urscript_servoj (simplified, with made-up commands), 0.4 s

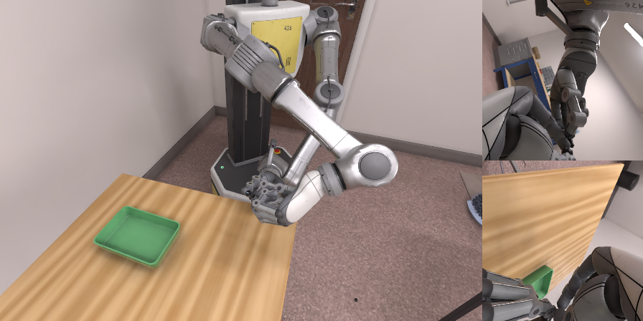R joints 93 28 -117 48 85 -113 37, 697 -369 869, -81 -52 -26, 58 -71 -41, 0, tips 18 43 123, 19 60 125, 7 47 80, -11 43 71. L joints 69 -12 -89 34 -68 -50 -109, 676 -368 855, 25 -89 38, -96 -27 -1, 0, tips 17 -39 134, 18 -61 135, 7 -49 68, -11 -47 60. Torso joints 544. Camera 1016 -536 1273, -70 30 -64, 40 92 -1
right: servoj([1.6245, 0.4890, -2.0474, 0.8293, 1.4893, -1.9658, 0.6525])
right: rq_move(255)
right: set_thumb([0.018, 0.043, 0.123])
right: set_index([0.019, 0.060, 0.125])
right: set_middle([0.007, 0.047, 0.080])
right: set_ring([-0.011, 0.043, 0.071])
left: servoj([1.2047, -0.2010, -1.5529, 0.5884, -1.1889, -0.8651, -1.8966])
left: rq_move(255)
left: set_thumb([0.017, -0.039, 0.134])
left: set_index([0.018, -0.061, 0.135])
left: set_middle([0.007, -0.049, 0.068])
left: set_ring([-0.011, -0.047, 0.060])
set_torso([0.544])

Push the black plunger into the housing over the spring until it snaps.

right: servoj([1.6242, 0.4893, -2.0475, 0.8302, 1.4892, -1.9656, 0.6532])
right: set_thumb([0.019, 0.045, 0.123])
right: set_index([0.020, 0.058, 0.124])
right: set_middle([0.007, 0.047, 0.078])
right: set_ring([-0.011, 0.043, 0.069])
left: set_thumb([0.012, -0.074, 0.117])
left: set_index([0.024, -0.027, 0.116])
left: set_ring([-0.011, -0.046, 0.060])
